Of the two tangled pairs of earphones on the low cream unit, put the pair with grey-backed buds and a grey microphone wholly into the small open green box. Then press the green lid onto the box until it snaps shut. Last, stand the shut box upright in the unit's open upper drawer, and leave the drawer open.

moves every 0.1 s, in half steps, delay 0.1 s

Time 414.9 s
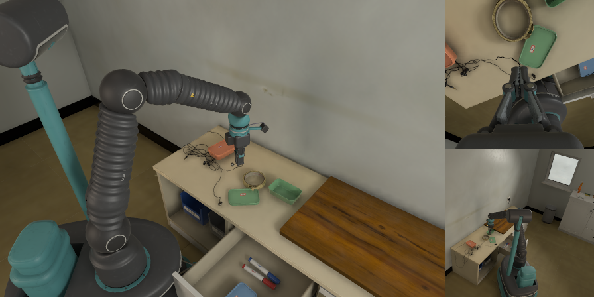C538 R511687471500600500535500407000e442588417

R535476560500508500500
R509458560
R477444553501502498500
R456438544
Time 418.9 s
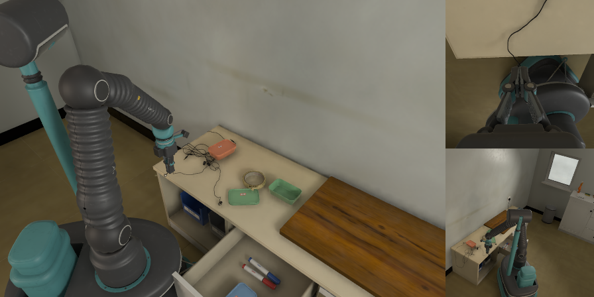C538 R443707482499600500574500432000e419583416

R550540491
R548534494501504498500
R539528495
R522516497
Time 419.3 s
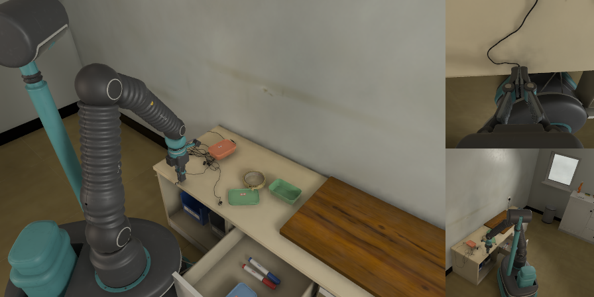C538 R453716480500600500572501430000e425586422

R508506499
hold
hold
hold
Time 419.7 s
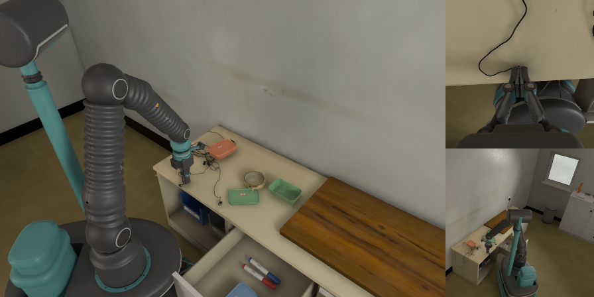C538 R456718480500600500572500430000e427586424

hold
hold
R512500507
R525502514500500500512
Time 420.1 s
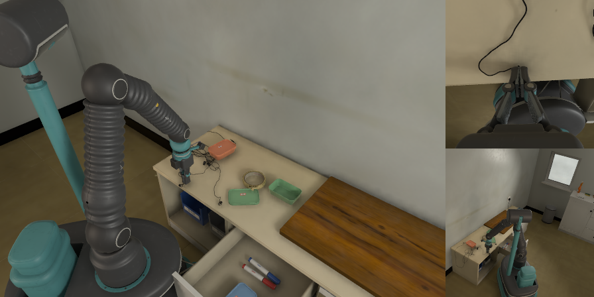C538 R456718480500600500572500430000e427586424

R520504510
hold
hold
R500500500
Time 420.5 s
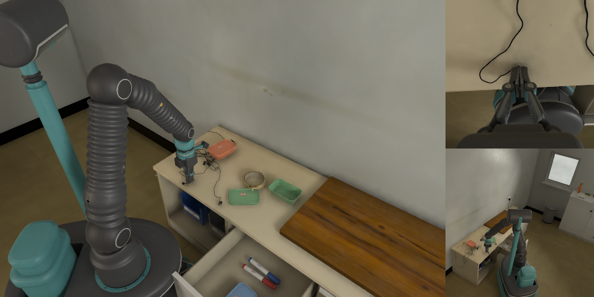C538 R459718482500600500572500430000e429587426

hold
R502496501
R505476506
R511454516500502500540
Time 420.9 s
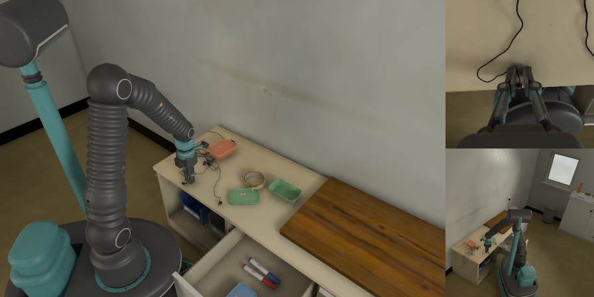C538 R459718482500600500572500430012e429587426

R525446537500504500540
R541452562499508502540
R552458577499510502540
R557462584500510500539
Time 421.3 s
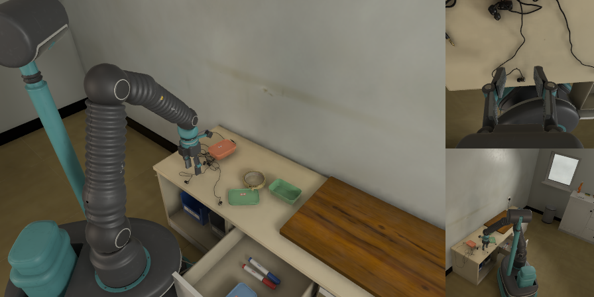C538 R464708490500600500569500428057e429587425

R561474588501508498500
R565486590
R567498590500502500500
R567506587
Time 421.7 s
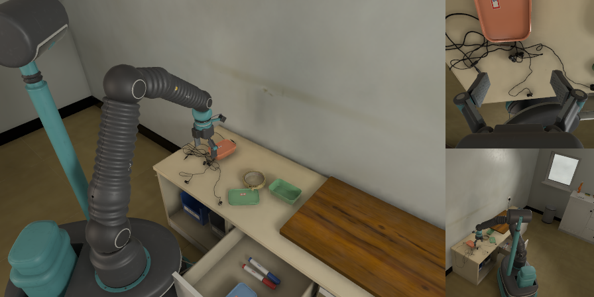C538 R477702508500600500565500424096e436593437

R557514577
R546520561
R528534536
R512548514
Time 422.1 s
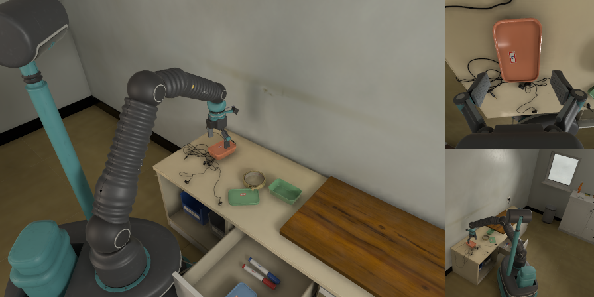C538 R489705524499600499565500424096e445604450

R502552504
R500546500
R498528499
hold
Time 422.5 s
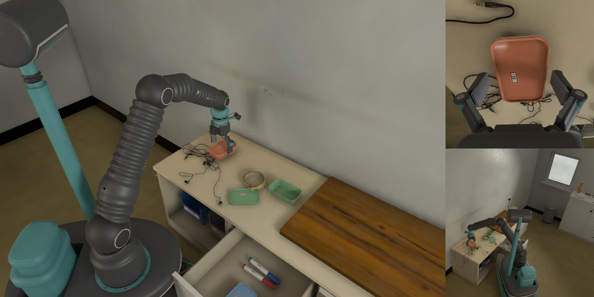C538 R491715526500600500565500424096e448608455

hold
R501498498500500500476
hold
hold
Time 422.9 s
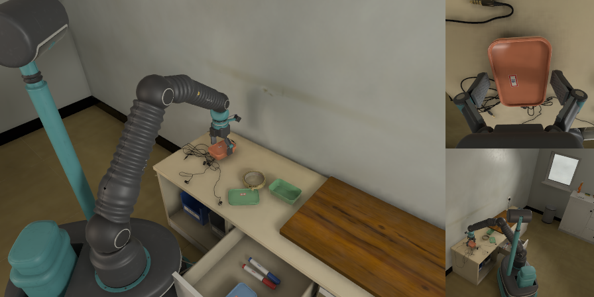C538 R491716526500600500565500424096e448609455

hold
hold
hold
hold
hold
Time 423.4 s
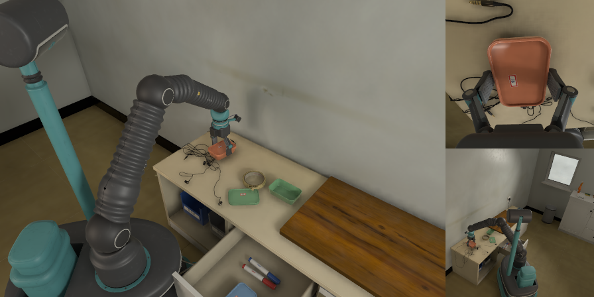C538 R491716526500600500565500424077e448609455

hold
hold
R500476500
R496454499
R479446494501498498500
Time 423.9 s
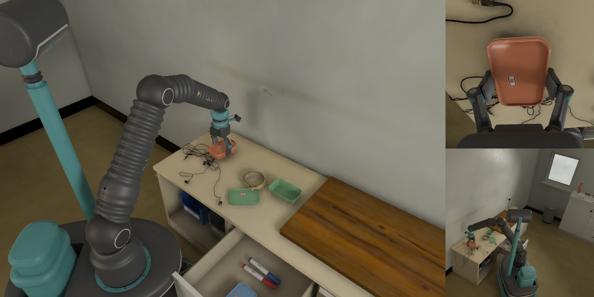C538 R491715526500600500565500424076e448608454

R457456487500494500500
R429468481500490500500
R409484478499488502500
R398496482499488502500
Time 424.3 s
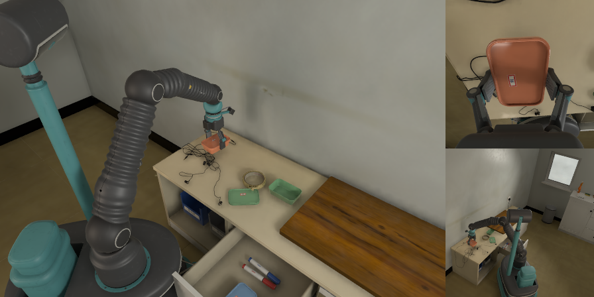C538 R482705524500600500568500427076e441601449

R396502491500492500500
R397506499500494500500
R404506504
R422508503499498502500
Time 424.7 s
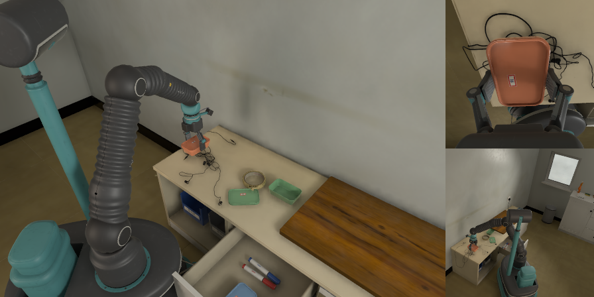C538 R461705521501600500573500431076e431596445

R443504502499498502500
R470502502
hold
hold
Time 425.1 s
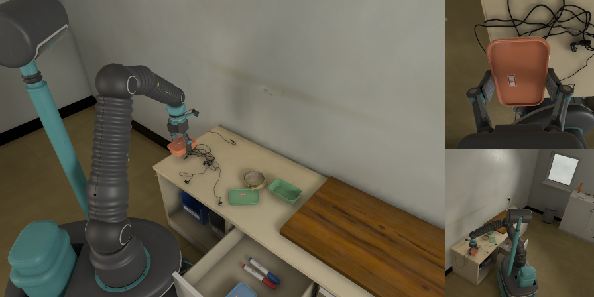C538 R448706522500600499574499432076e426595445

R500500500
R500502500
R501510498
R502520497
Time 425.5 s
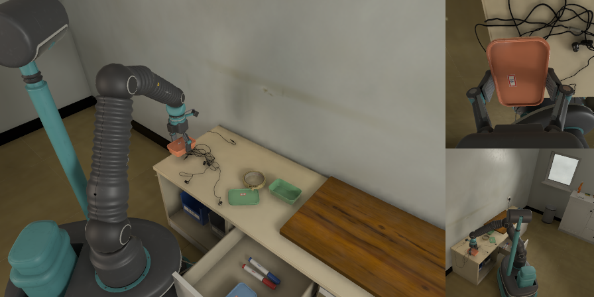C538 R448707522500600499574500432076e426595445

R502526497
R504526498
R504524498
R504522498500500500520
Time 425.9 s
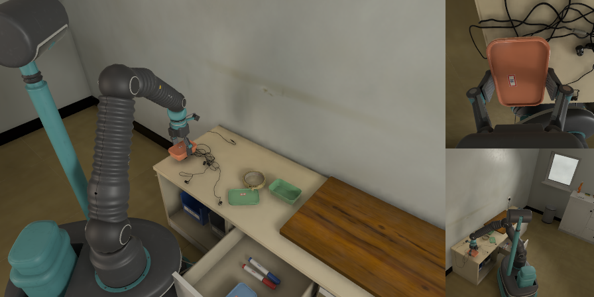C538 R449712522500600499574500432076e427597447

R501514498
hold
hold
hold
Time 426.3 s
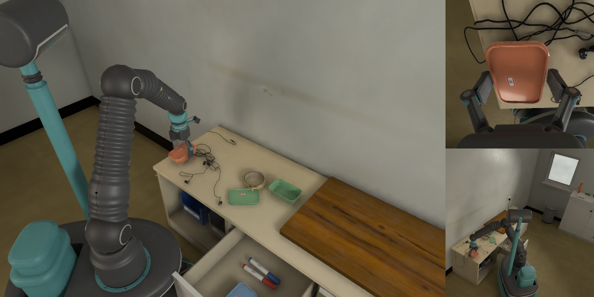C538 R449715521500600499574500432094e428597448

hold
hold
hold
R500482500
R500464500
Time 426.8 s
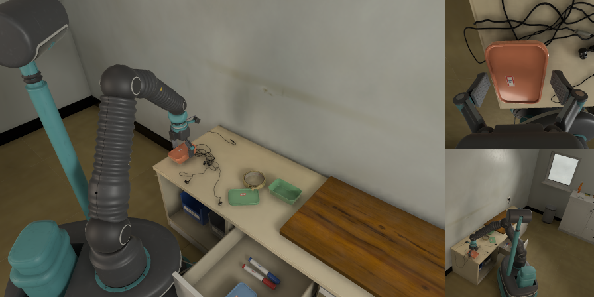C538 R449715521500600499574500432096e428597448

R502456501
R503462500500504500500
R514474498500524500500
R526484495500548500500
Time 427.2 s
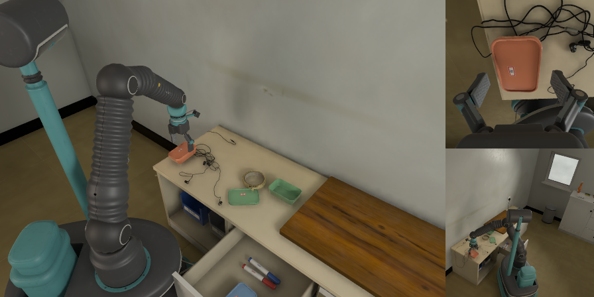C538 R449706521500600500572500430096e427595445

R538492494500566500500
R543492493500578500460
R549496492500588500460
R553500490500596500460
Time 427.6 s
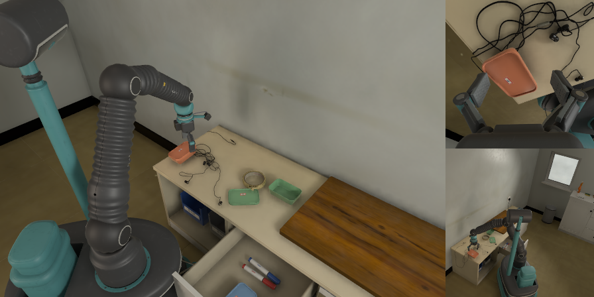C538 R458704520500600500529500404096e429595443

R554508489501600498500
R554512489500600497500
R549516489498594499460
R543518490500584500471
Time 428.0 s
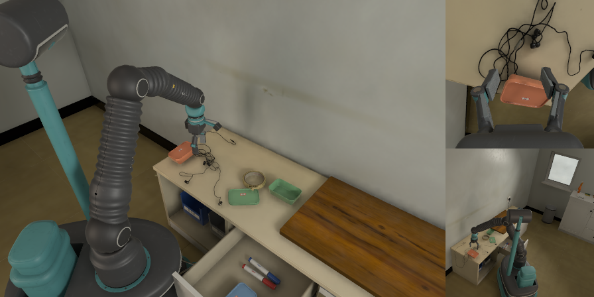C538 R469706518500600500459500409059e434596444

R535518491500574500500
R529516492500562500500
R515510497501536498500
R506504499501514498500
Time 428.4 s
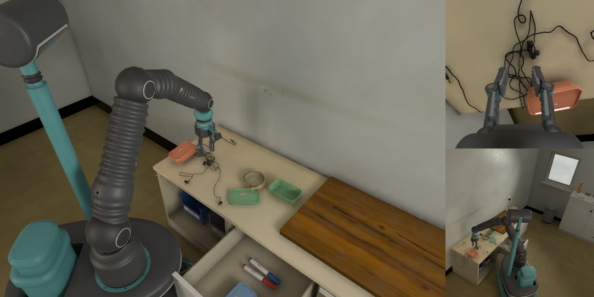C538 R476710516499600500420500440040e438598445

hold
hold
R498514499500502500469
R500526497500504500500
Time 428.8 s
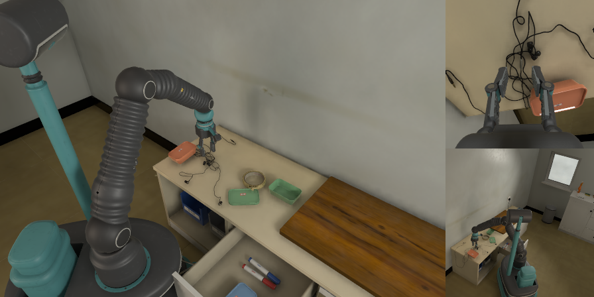C538 R476710516500600500418500442040e439598445

R501522498
R500506500
hold
hold
